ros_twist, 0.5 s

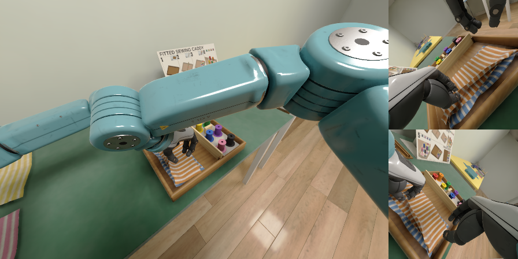R 457 39 896, 0 0 -100, 74 -67 0, 24, tips 15 27 124, 21 67 126, 4 67 125. L 570 139 822, 0 0 -100, -52 86 0, 0, tips 18 -45 122, 21 -59 126, 4 -57 126. Base. Head 0 42. Camera 230 0 1198, 74 0 -67, 0 -100 0

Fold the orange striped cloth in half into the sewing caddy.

right_twist: {linear: {x: 0.000, y: 0.000, z: 0.000}, angular: {x: 0.00, y: 0.00, z: 0.00}}
right_gripper: {position: 0.024}
right_thumb: {thumb_x: 0.000, thumb_y: 0.000, thumb_z: 0.000}
right_index: {index_x: 0.000, index_y: 0.000, index_z: 0.000}
right_middle: {middle_x: 0.000, middle_y: 0.000, middle_z: 0.000}
left_twist: {linear: {x: -0.022, y: 0.043, z: 0.003}, angular: {x: 0.00, y: 0.00, z: 0.00}}
left_gripper: {position: 0.000}
left_thumb: {thumb_x: 0.000, thumb_y: 0.000, thumb_z: 0.000}
left_index: {index_x: 0.000, index_y: 0.000, index_z: 0.000}
left_middle: {middle_x: 0.000, middle_y: 0.000, middle_z: 0.000}
cmd_vel: {linear: {x: 0.000, y: 0.000}, angular: {z: 0.000}}
head: {pan: 0.00, tilt: 0.00}
